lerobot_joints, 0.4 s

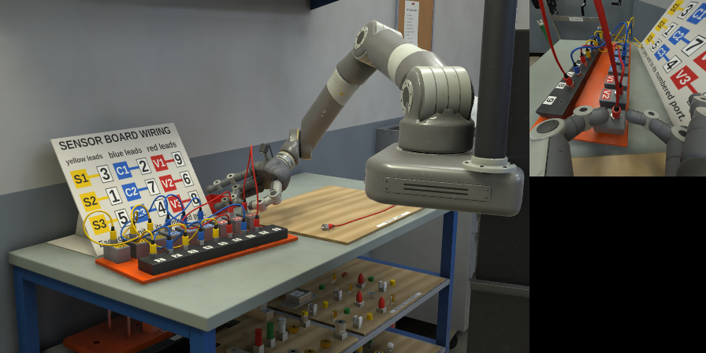R joints 60 70 24 77 6 83 -71, 580 -218 68, 26 83 -50, 95 -30 0, 24, tips 0 -25 157, 30 117 163, 0 23 160, -30 115 164. Torso joints 866. Base. Camera -159 1385 506, 38 -90 -20, -92 -39 1
{"j1.pos": 60.3, "j2.pos": 70.4, "j3.pos": 23.7, "j4.pos": 77.3, "j5.pos": 6.3, "j6.pos": 83.3, "j7.pos": -71.4, "grip.pos": 16, "thumb_x.pos": 0.0, "thumb_y.pos": -25.2, "thumb_z.pos": 157.5, "index_x.pos": 30.3, "index_y.pos": 117.1, "index_z.pos": 163.1, "middle_x.pos": 0.0, "middle_y.pos": 22.6, "middle_z.pos": 160.0, "ring_x.pos": -30.3, "ring_y.pos": 115.4, "ring_z.pos": 164.1, "t1.pos": 865.8, "forward.pos": 0.0, "left.pos": 0.0, "turn_left.pos": 0.0}

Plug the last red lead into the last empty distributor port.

{"j1.pos": 60.7, "j2.pos": 65.9, "j3.pos": 23.2, "j4.pos": 78.3, "j5.pos": 5.0, "j6.pos": 84.8, "j7.pos": -70.1, "grip.pos": 16, "thumb_x.pos": 0.0, "thumb_y.pos": -25.1, "thumb_z.pos": 157.7, "index_x.pos": 30.3, "index_y.pos": 123.5, "index_z.pos": 157.8, "middle_x.pos": 0.0, "middle_y.pos": 22.9, "middle_z.pos": 159.9, "ring_x.pos": -30.3, "ring_y.pos": 124.0, "ring_z.pos": 157.5, "t1.pos": 865.9, "forward.pos": 0.1, "left.pos": 0.0, "turn_left.pos": 0.0}
